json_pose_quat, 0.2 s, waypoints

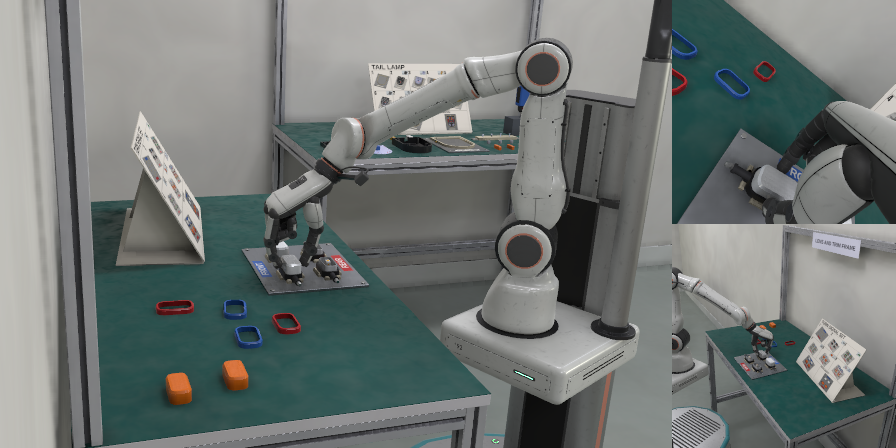R 365 -383 845, -1 -2 -100, 88 -47 0, 21, tips 21 36 176, 23 94 178, 9 64 90, -14 60 80, -31 59 72. Base. Camera 1451 838 1459, -67 -67 -31, -72 70 4
{"arm": {"position": [0.365, -0.383, 0.845], "rotation": [0.007, 0.858, 0.513, -0.008], "gripper": 0.021, "thumb": [0.021, 0.036, 0.176], "index": [0.023, 0.094, 0.178], "middle": [0.009, 0.064, 0.090], "ring": [-0.014, 0.060, 0.080], "little": [-0.031, 0.059, 0.072]}, "base": [0.000, 0.000, 0.000]}

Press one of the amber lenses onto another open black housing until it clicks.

{"arm": {"position": [0.365, -0.383, 0.847], "gripper": 0.030, "thumb": [0.021, 0.030, 0.176], "index": [0.022, 0.101, 0.178], "middle": [0.009, 0.061, 0.101], "ring": [-0.014, 0.058, 0.088], "little": [-0.031, 0.058, 0.078]}}
